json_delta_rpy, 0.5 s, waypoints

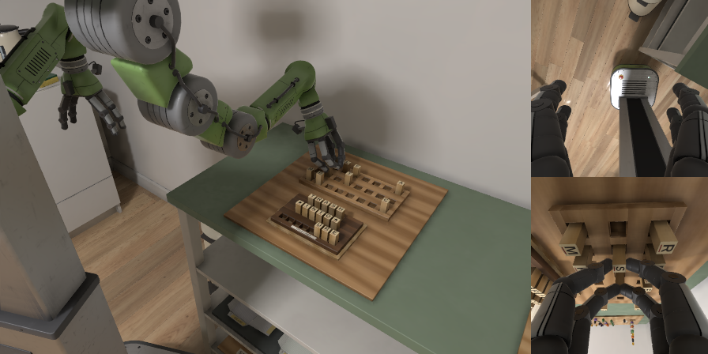R 505 -477 62, -20 -44 -88, 91 -42 0, 12, tips 18 -14 147, 18 14 147, -18 6 146, -18 -6 146. L 359 148 192, 0 0 -100, 0 -100 0, 126, tips 18 74 147, 18 -74 147, -18 -74 147, -18 74 147. Base. Camera -405 -518 665, 79 21 -58, 24 -97 -2

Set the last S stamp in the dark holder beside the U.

{"right": {"position": {"x": -10.1, "y": -0.8, "z": 49.5}, "grip": 0.00, "thumb": {"thumb_x": 0.0, "thumb_y": 6.8, "thumb_z": -2.5}, "index": {"index_x": 0.0, "index_y": -9.5, "index_z": -3.5}, "middle": {"middle_x": 0.0, "middle_y": -6.9, "middle_z": -3.1}, "ring": {"ring_x": 0.0, "ring_y": 7.0, "ring_z": -2.8}}, "left": {"position": {"x": 0.1, "y": 0.0, "z": 0.0}, "rotation": {"roll": 0.0, "pitch": -0.1, "yaw": 0.0}}, "base": {"forward": 0.1, "left": 0.0, "turn_left": 0.0}}
